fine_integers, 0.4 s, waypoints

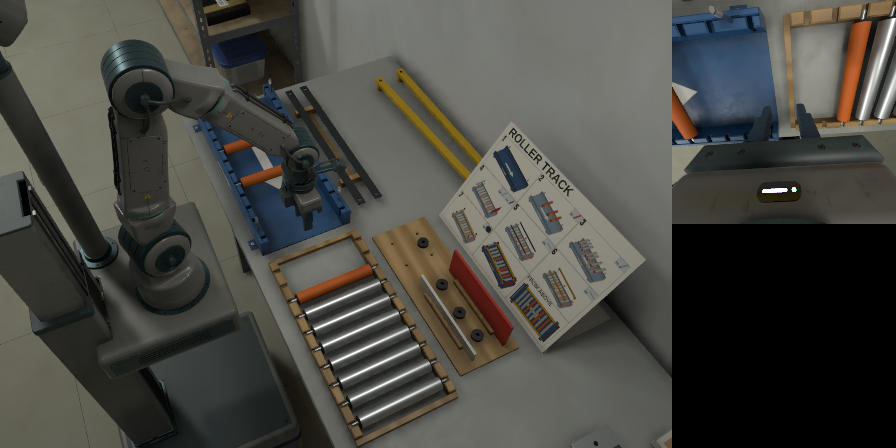R 381 -1 918, 0 1 -100, 2 -100 -1, 35. Base. Camera 110 -785 1967, 25 56 -79, 91 -41 0
38135,-75,91760,-31363,-282,-71,3528,0,0,0

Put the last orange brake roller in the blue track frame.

37885,-13610,91398,-31421,-273,-67,3528,-2,0,-5
